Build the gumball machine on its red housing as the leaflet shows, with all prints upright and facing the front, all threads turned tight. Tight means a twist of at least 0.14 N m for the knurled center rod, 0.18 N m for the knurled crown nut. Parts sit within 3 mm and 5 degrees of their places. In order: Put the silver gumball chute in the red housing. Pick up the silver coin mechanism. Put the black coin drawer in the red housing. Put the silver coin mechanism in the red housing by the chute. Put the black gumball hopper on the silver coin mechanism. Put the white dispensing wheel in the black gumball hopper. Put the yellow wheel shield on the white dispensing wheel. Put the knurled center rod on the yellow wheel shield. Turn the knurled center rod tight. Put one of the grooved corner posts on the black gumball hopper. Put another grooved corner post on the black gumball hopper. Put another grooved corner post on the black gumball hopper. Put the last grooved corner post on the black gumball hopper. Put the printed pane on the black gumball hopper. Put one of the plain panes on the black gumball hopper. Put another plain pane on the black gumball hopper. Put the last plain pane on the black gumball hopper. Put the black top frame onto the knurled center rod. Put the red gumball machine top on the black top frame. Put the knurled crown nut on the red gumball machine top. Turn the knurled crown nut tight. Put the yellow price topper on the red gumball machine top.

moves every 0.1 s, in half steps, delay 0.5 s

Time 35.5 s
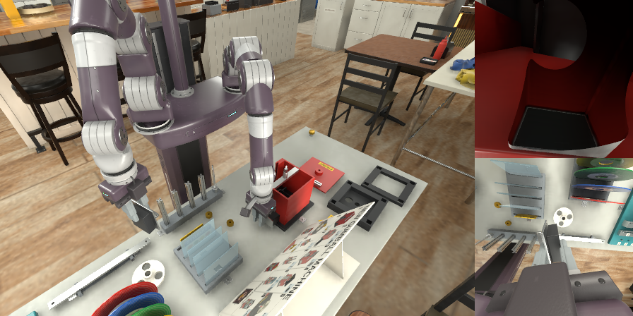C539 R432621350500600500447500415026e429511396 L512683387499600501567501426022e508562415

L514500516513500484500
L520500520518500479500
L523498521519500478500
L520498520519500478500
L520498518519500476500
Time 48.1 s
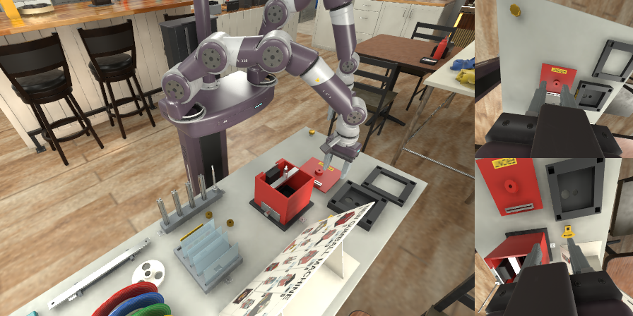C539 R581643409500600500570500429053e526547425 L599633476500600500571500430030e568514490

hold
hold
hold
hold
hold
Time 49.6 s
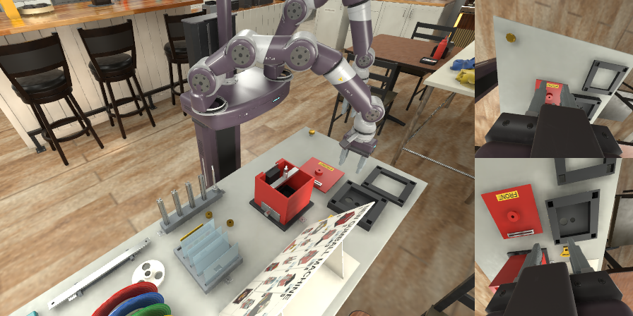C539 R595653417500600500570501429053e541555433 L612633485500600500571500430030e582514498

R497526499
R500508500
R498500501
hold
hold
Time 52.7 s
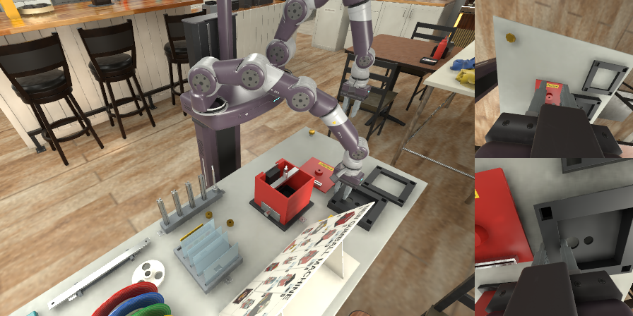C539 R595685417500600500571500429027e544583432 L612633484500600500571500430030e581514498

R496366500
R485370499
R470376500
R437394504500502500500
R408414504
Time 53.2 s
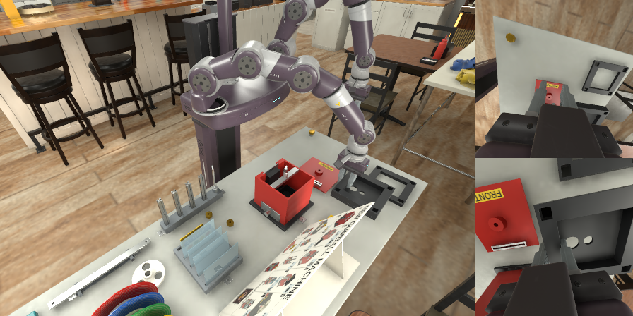C539 R595666417501600500571500429027e544567432 L612633484500600500571500430030e581514498

R385436506500502500500
R379450509499502503500
R377458507499504503500
R377458507
R375458508500502500500
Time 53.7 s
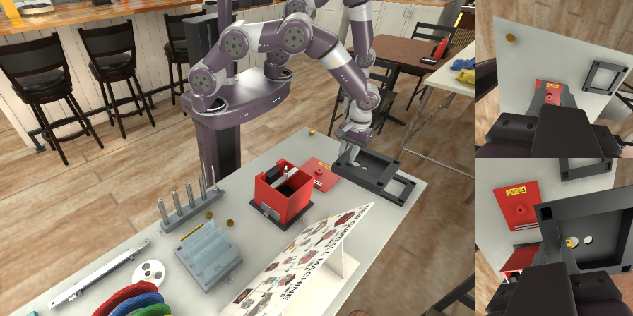C539 R583635418501600501570500429027e530534434 L612633484499600500571500430030e582514498

R374458511499502503500
R376462510499504503500
R381468508
R404492506e445472512 Le498500501
R431518504e482488498
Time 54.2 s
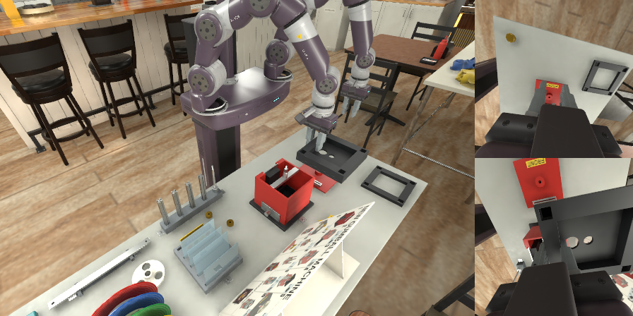C539 R552624420501600501568500427027e508515438 L612633484499600500571500430030e582514498

R460538502e517502483 Le498500501
R479548501498502501500
R492548501
R496542501
R498524501
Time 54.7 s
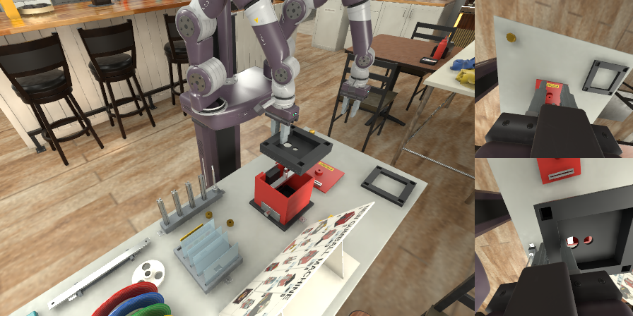C539 R526621422500600501567500426027e492506441 L612633484500600500571500430030e582514498

hold
R498496501
hold
hold
hold
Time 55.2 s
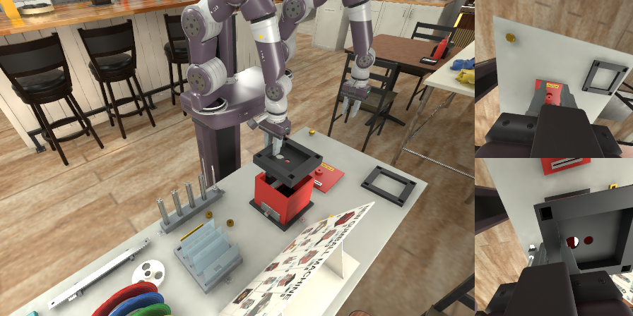C539 R524632422499600501567501425027e500511436 L612633484500600500571500430030e581515498

R498496501499500496500
R498496501
hold
hold
hold
hold
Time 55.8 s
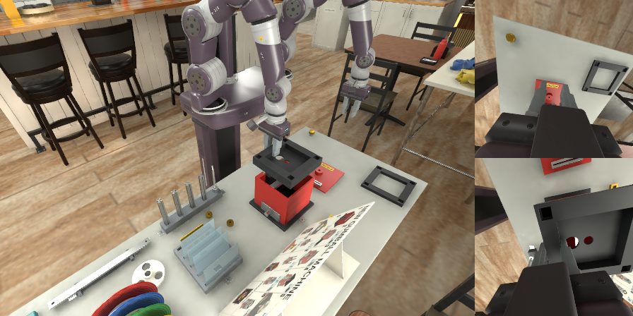C539 R524632422500600501567501425027e500511436 L612633484500600500571500430030e581515498

R498496501497500499500
R501496502
hold
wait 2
R496510501
R496524501
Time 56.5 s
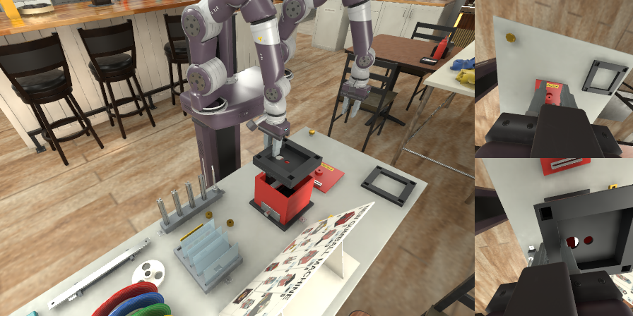C539 R524632422500600500567500425027e500511436 L612633484500600500571500430030e581515498

R499532503
R498532501
R498528501
R496524501
R498518501
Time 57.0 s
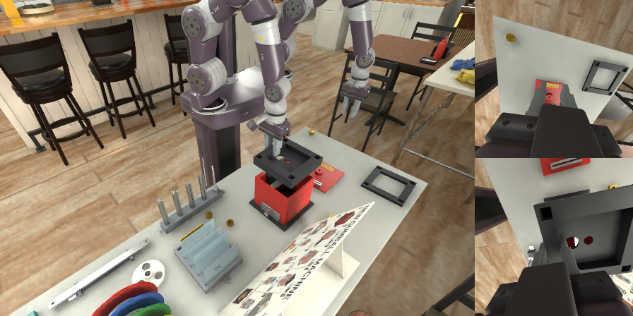C539 R524633422500600500567500425027e500512436 L612633484500600500571500430030e581515498

R498516501
R498508501
hold
hold
hold
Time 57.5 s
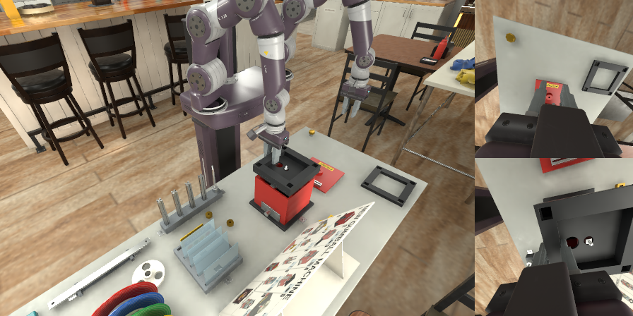C539 R524643422500600500567500425027e507519432 L612633484500600500571500430030e581515498

R498504501
R497510499
R497512499
R498512501
R498514501
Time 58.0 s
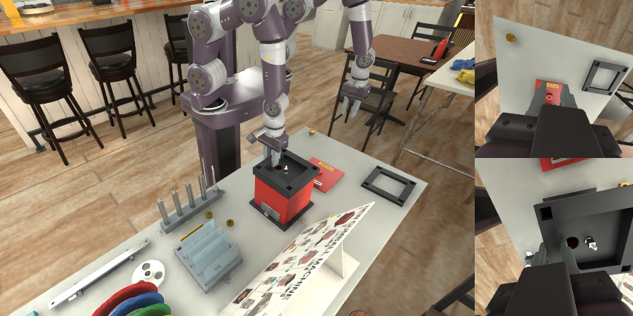C539 R524645422500600500567500425027e508520432 L612633484500600500571500430030e581515498

R498512501
R498506501
hold
hold
hold
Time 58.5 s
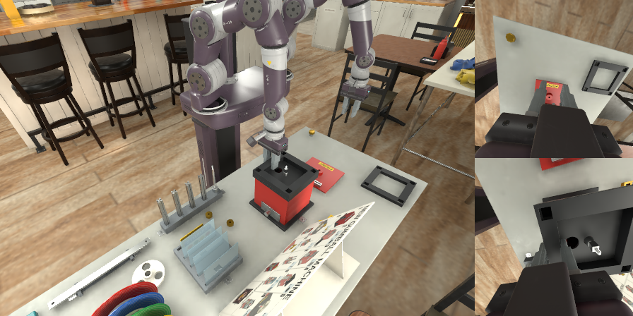C539 R524649422500600500567500425027e511523430 L612633484500600500571500430030e581515498

R497504499500500500520
hold
hold
hold
R499488498
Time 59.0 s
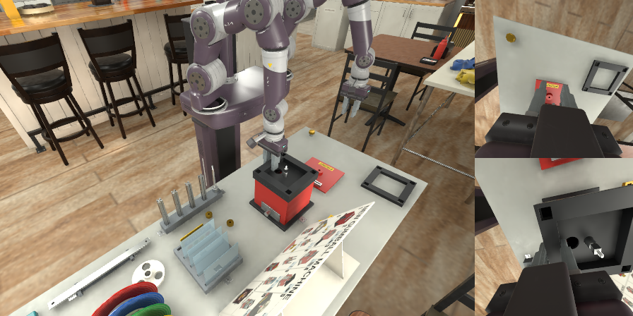C539 R524649422500600500567500425027e511524430 L612633484500600500571500430030e581515498

R499462498
R484442491
R461436474500502500500
R435454452500504500500
R413484432501506502500
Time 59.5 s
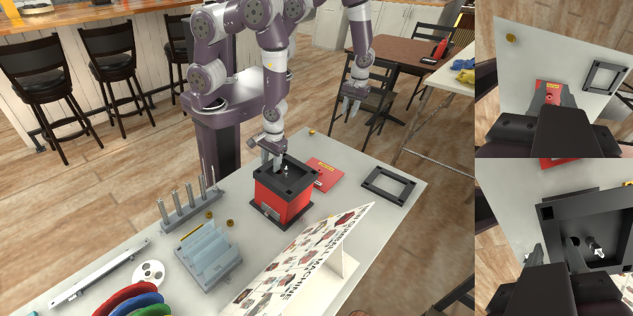C539 R524649422500600500567499425047e511523430 L612633484500600500571500430030e581515498

R401508422501508502500
R395516419501508502500
R395516419499506503503
R394516422497506503500
R394516422497506503500
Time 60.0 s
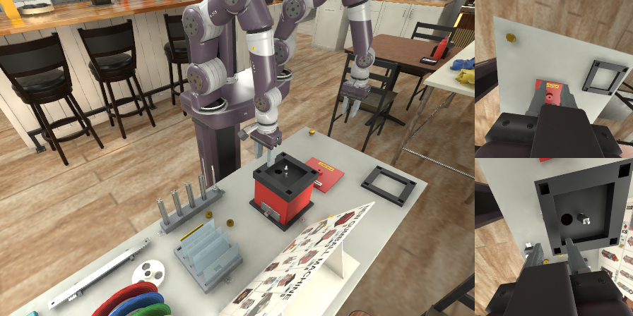C539 R513637413501600500565499424047e497514428 L612633485500600500571500430030e581515498

R394516422499508503500
R393516420499508503500
R393516420499508503500
R394516422497506503500
R396514421497506503500
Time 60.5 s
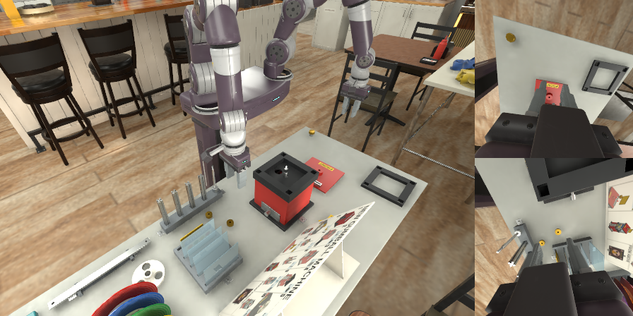C539 R487642392501600501560500420050e481518412 L612633484500600500571500430030e581515498

R396514421499506503500
R396516421499508503500
R396516421499508503500
R398514421499506503500
R399522422497506503503
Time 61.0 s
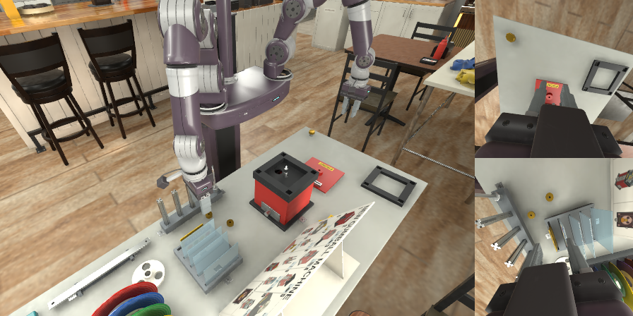C539 R460646371502600501555500417050e463526400 L612633484500600500571500430030e581515498

R404538427497508503500
R423564443
R453594466
R478598487499502503500
R493576498
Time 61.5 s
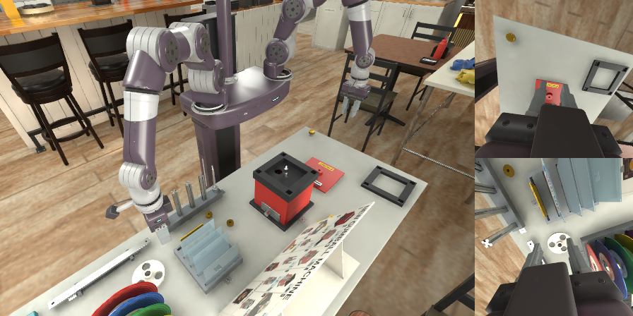C539 R434651350501600501550500413053e448539391 L612633484500600500571500430030e581515498

R498552501
R501546502
R501536502
R499518503
hold
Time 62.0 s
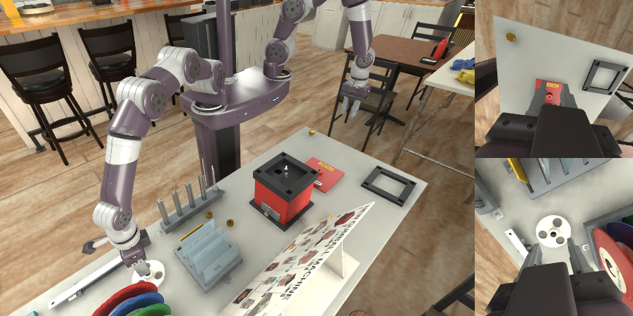C539 R423671342501600501547501412053e441562384 L611633484500600500571500430030e581515498

hold
R501498504
hold
hold
hold
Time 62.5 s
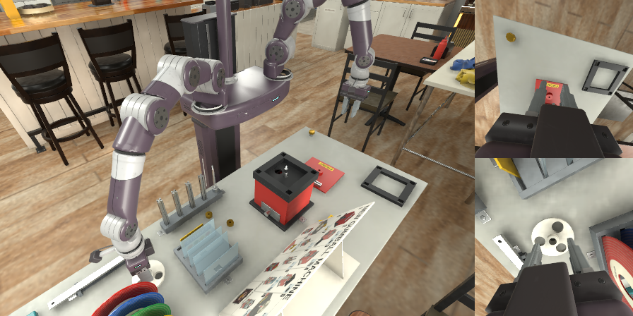C539 R423679342500600501547501412053e441569383 L612633484500600500571500430030e581515498

hold
hold
R501496504
hold
R501496504
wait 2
R500512504
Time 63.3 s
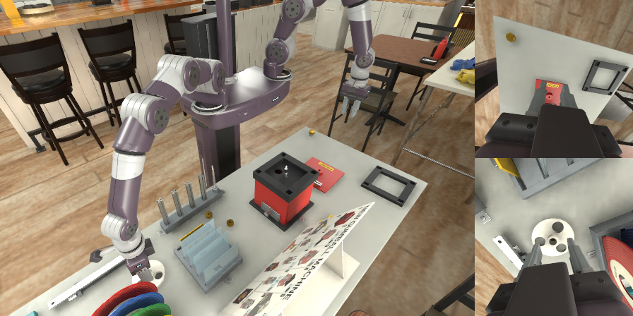C539 R423679342500600501547500412053e441569383 L612633484500600500571500430030e581515498

R498528505498500501500
R500534504
R499526503
R501514502
hold
hold
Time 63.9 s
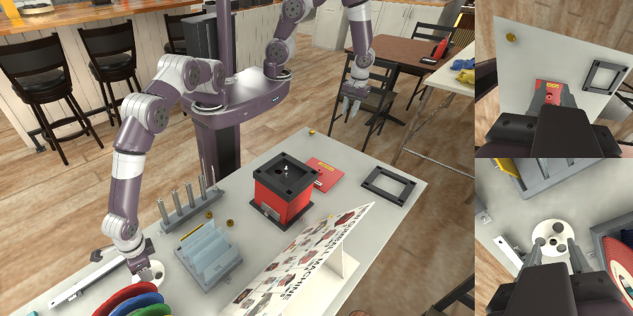C539 R423681342500600501547500412053e441571383 L612633484500600500571500430030e581515498

R499496503500500500460
R499498503500500500460
R499498503500500500465
hold
R501498502
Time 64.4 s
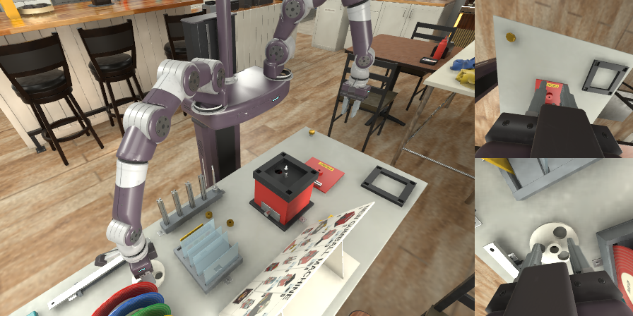C539 R423686342500600500547500412053e441575383 L612633484500600500571500430030e581515498

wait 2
R501470502
R501438502
R501402502
R504380505
R518372515
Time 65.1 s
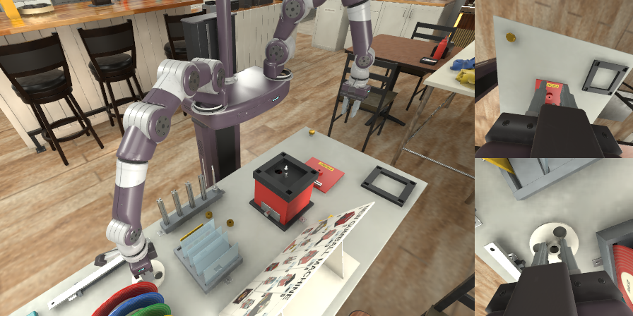C539 R423686342500600500547500412027e441575383 L612633484500600500571500430030e581515498

R540382528502498499500
R570410544502494499500
R593436559501494497500
R606454567501494497500
R609464570502494499500
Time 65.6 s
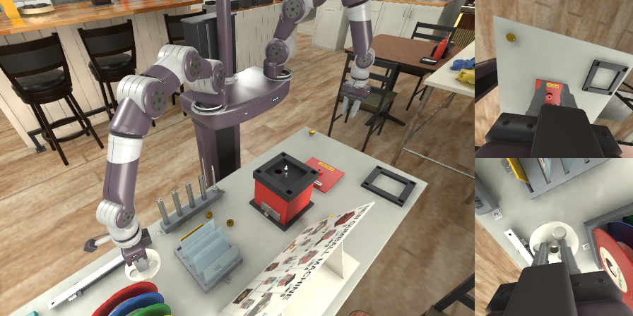C539 R423665343499600499547500412027e442559385 L612633484500600500571500430030e581515498

R611468570504492499500
R612470571503492497500
R611470570501492497500
R609468570501494497500
R609468570501494497500
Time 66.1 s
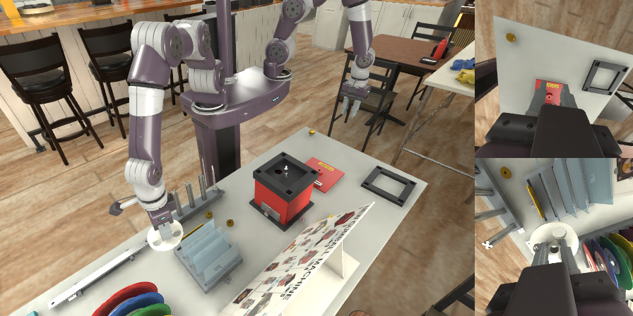C539 R444646355499600499551499414027e454534394 L612633484500600500571500430030e581515498

R609470570501494497500
R611470570503492497500
R612468571503492497500
R611468570501494497500
R609470570501494497500
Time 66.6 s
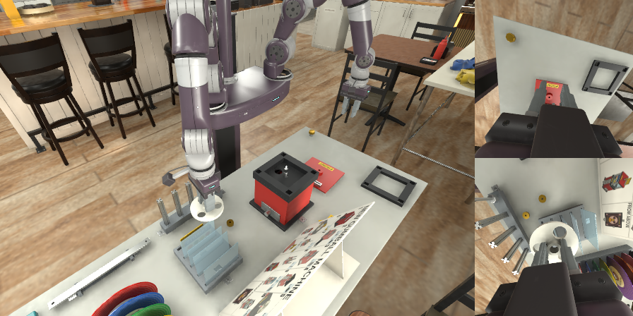C539 R476638374499600499557499418027e474519407 L612633484500600500571500430030e581515498

R609470570503494497500
R609470570504492499500
R608470567503492497500
R601476565503494497500
R581496551503496497500
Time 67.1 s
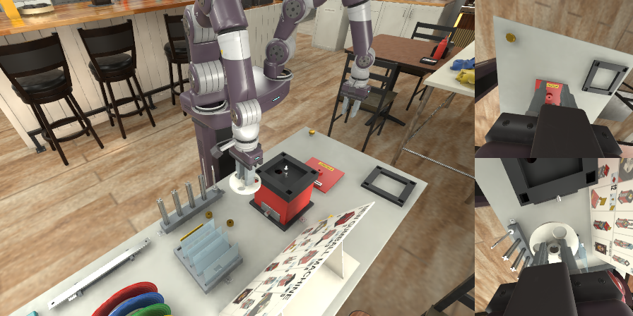C539 R505630391499600498561499421027e489512422 L612633484500600500571500430030e581515498

R556520537
R531538520501498497500
R512542510
R501528504
hold
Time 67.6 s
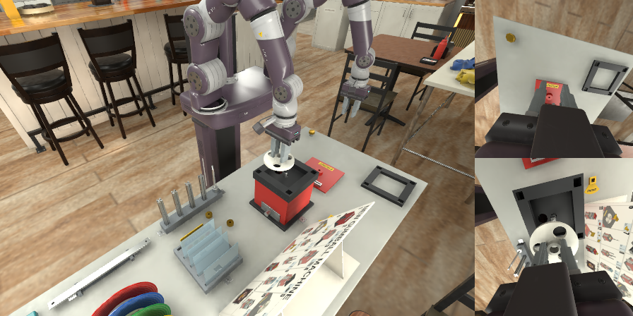C539 R531625407499600499566500425027e500511432 L612633484500600500571500430030e581515498

hold
hold
hold
hold
hold
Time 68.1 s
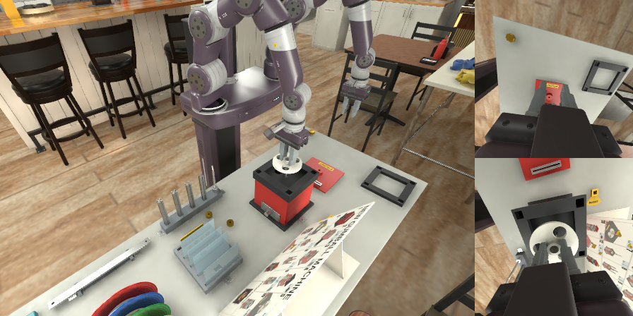C539 R536633410500600500566500425027e506516430 L612633484500600500571500430030e581515498

hold
hold
R496500500
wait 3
R496512501500498500500
R496524501502498499500
R498530501
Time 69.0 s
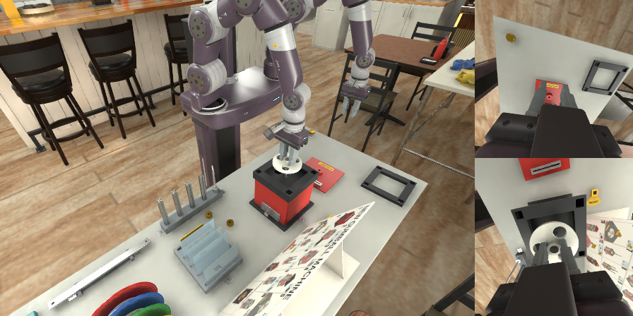C539 R535633410500600500566500425027e506516430 L612633484500600500571500430030e581515498

R500530500
R498526501499500498500
R496522501
R496518501
R498516501
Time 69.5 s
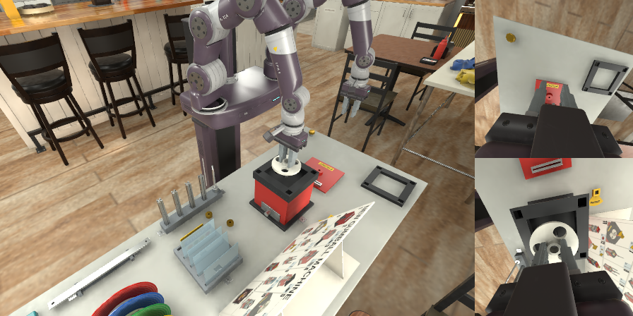C539 R535637410500600501567500426027e508519428 L612633484500600500571500430030e581515498

R498510501
hold
hold
hold
R498504501
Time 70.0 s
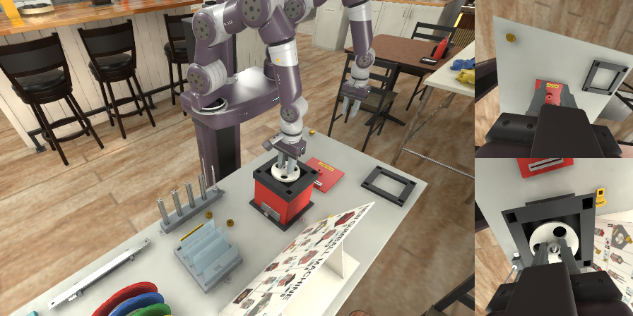C539 R535643410501600501567500426027e511523426 L612633484500600500571500430030e581515498

R498512501
R498516501
R498514501
R498508501
hold
hold
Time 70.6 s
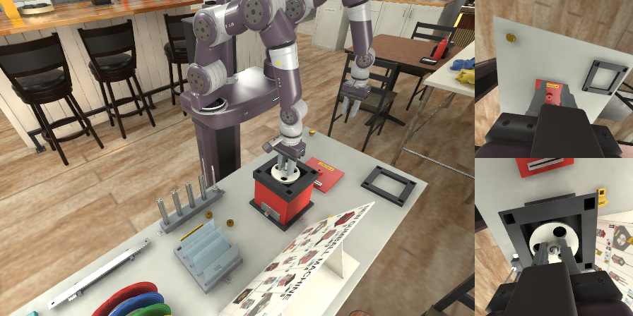C539 R535645410501600501567500426027e512524425 L612633484500600500571500430030e581515498

hold
R498502501
R498500501500500500521
hold
hold
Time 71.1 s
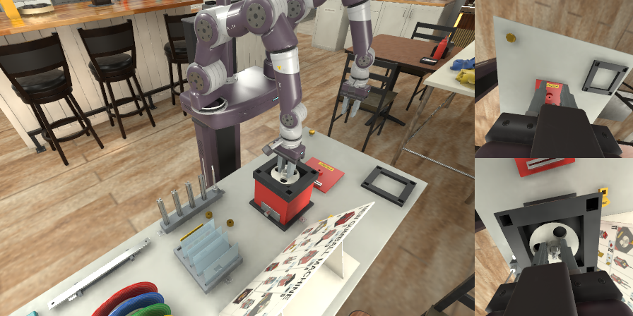C539 R535647410501600501567500426027e513525425 L612633485500600500571500430030e581515498

hold
R498494501
R498474501
R498450501
R498426501
R503414497498500501500
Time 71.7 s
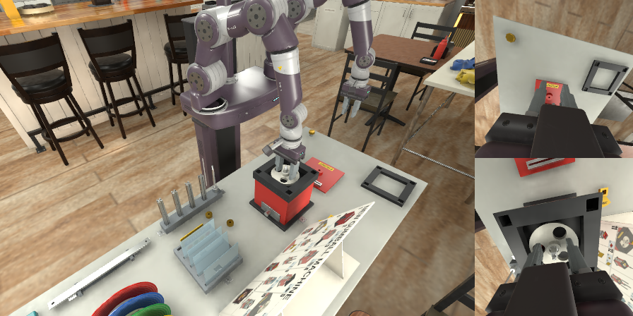C539 R535647410501600501567500426048e513525425 L612633484500600500571500430030e581515498

R527426486
R558454472
R583500460
R596536454501502502500
R600554452
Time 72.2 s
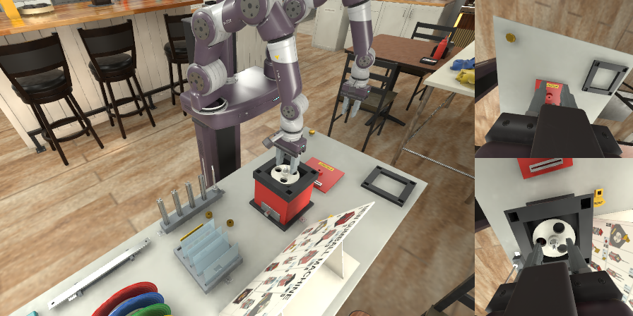C539 R535635410501600500567499426048e506516430 L612633484500600500571500430030e581515498

R598558455
R595562456
R587572459
R569590468
R547606478
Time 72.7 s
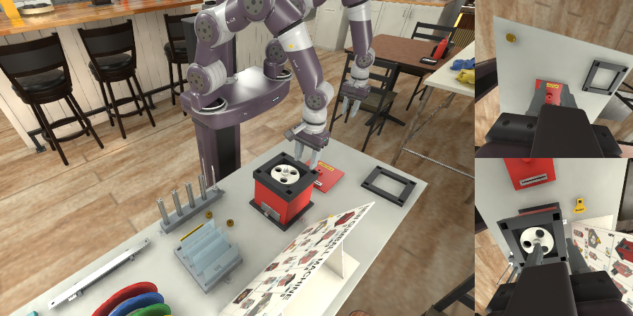C539 R551631402500600500567500426048e514521426 L612633484500600500571500430030e581515498

R525616486
R509616495
R498590501
R496562501
R498546501
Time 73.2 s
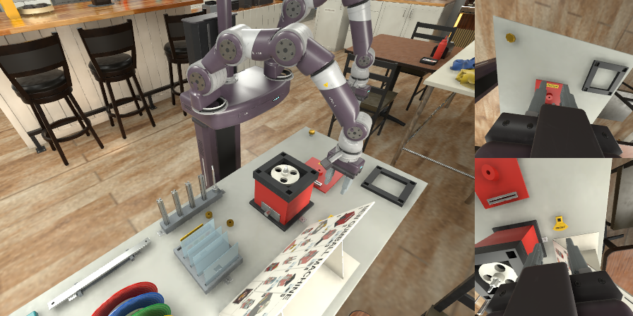C539 R575649391499600501566501425048e531545418 L612633484500600500571500430030e581514498

R498542501
R498526501
hold
hold
hold
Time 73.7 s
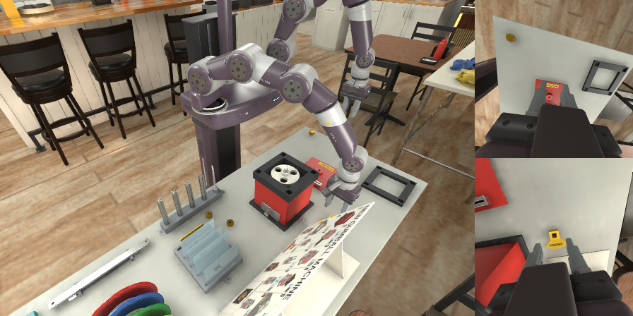C539 R578675390499600500566501425048e537570415 L612633484500600500571500430030e581514498

hold
hold
hold
R499516498
R500532500
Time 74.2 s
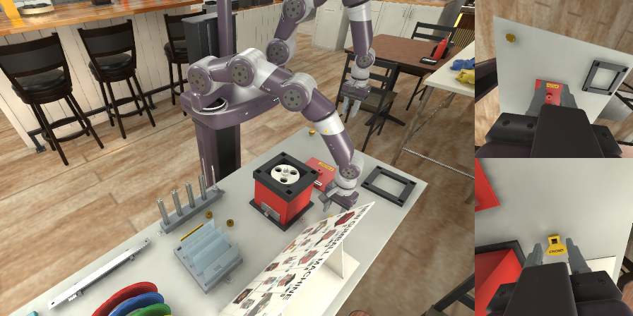C539 R578680390500600500566500425048e537573415 L612633484500600500571500430030e581514498

R498536501
R498530501
R498516501
R498504501
hold
R496498501499500498460
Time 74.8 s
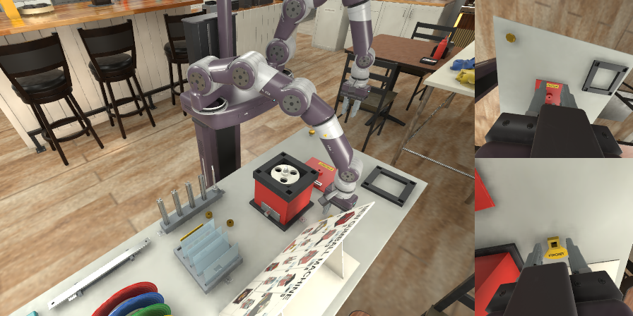C539 R578685389500600500566500425048e537576414 L612633484500600500571500430030e581514498

R496498501499500498460
R498498501500500500461
L498498501
hold
hold
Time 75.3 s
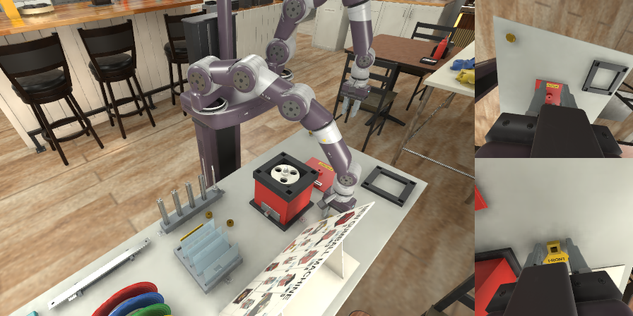C539 R578688389500600500566500425048e537580415 L612633484500600500571500430030e581514498

hold
R497472499
R497442499
R498406501
R496386501
R496370500500504500500
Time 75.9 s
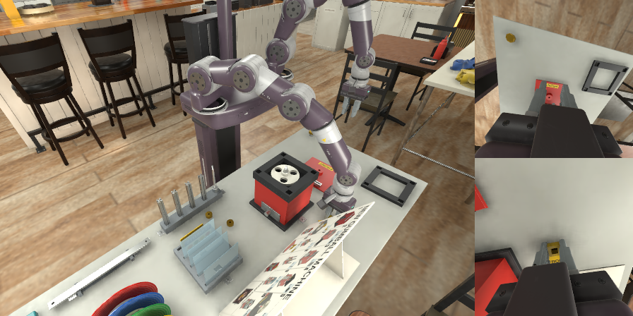C539 R578688390500600500566500425023e537580415 L612633485500600500571500430030e581514498

R490372497501508502500
R476382492503524501500
R460398485503544501500
R447424479501558502500
R442448475501566504500
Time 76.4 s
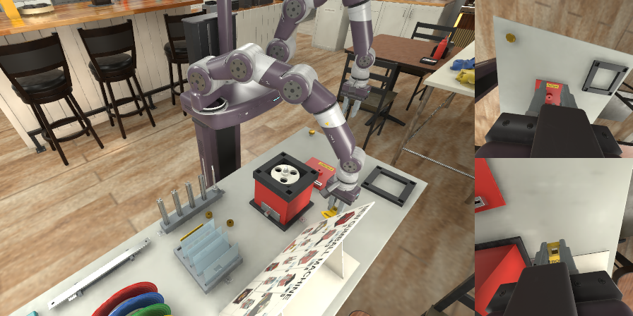C539 R578671389501600499566499425023e536564415 L612633485500600500571500430030e581514498

R439462474501568502500
R440466475501568502500
R438466476501570502500
R438466476501570502500
R438466476500570500500
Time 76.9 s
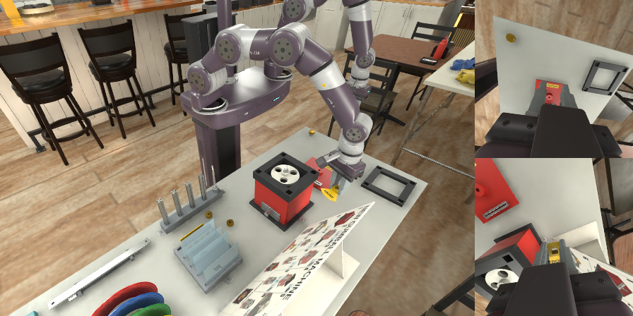C539 R571644387501600499543499410023e527540416 L612633485500600500571500430030e581515498

R438468476500568500500
R440468475501568502500
R442468477501566502500
R453474481501554502500
R464480488500538500500
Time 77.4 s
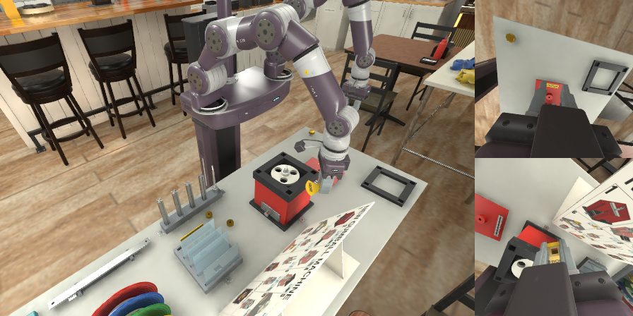C539 R555634380500600500476500403023e515529414 L612633484500600500571500430030e581515498

R480488492500522500500
hold
hold
R498498501
B499501500
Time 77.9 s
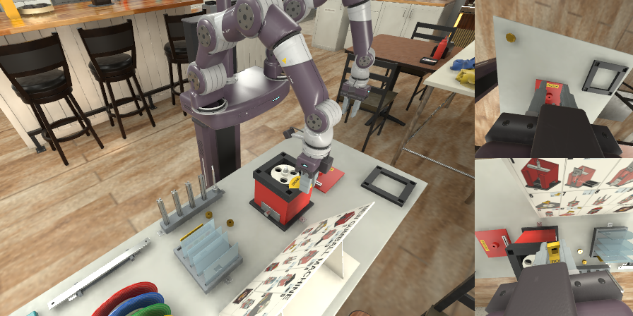C539 R541627374500600500429500429023e506522413 L612633484500600500571500430030e581515498

B493505500
B481513501
B468521501
B458528501
B453531502
